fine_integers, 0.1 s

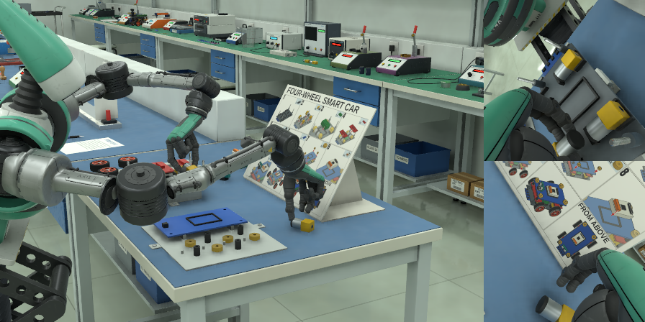R 724 -142 40, 0 1 -100, 71 70 0, 46, tips 15 16 125, 23 77 126, 7 78 125, -10 41 65, -22 39 59. L 492 128 85, 21 -21 -95, 95 29 14, 19, tips 15 -29 125, 24 -62 125, 6 -62 126, -10 -43 56, -22 -42 51. Base. Camera 335 -1601 583, 17 95 -27, 98 -18 -1
72380,-14177,4011,-12091,-28944,-64,4642,1475,1605,12459,2345,7714,12574,672,7780,12501,-1001,4062,6548,-2167,3911,5909,49210,12840,8483,17132,22688,-626,1874,1500,-2851,12470,2382,-6239,12498,620,-6210,12557,-1029,-4262,5555,-2208,-4220,5077,0,0,0

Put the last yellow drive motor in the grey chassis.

72314,-14159,2657,-12096,-28940,-67,3638,1471,2090,12455,2345,7114,12574,672,7280,12601,-1004,4070,6558,-2143,3905,5907,49242,12789,8049,17279,22328,-956,373,1619,-4444,11988,2286,-5615,12299,575,-5341,12186,-1063,-4210,5611,-2142,-4132,5158,3,2,-4
